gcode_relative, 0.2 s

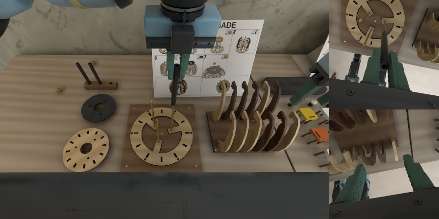R 390 -356 249, 0 1 -100, 0 -100 -1, 60. L 416 -25 311, -1 0 -100, 1 -100 0, 13. Base. Head 0 57. Camera 178 0 532, 54 0 -84, 0 -100 0

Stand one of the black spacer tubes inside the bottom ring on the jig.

T2 G91 G1 X-0.1 Y-0.4 Z-4.8 A0.0 B0.0 C0.0 S0.0
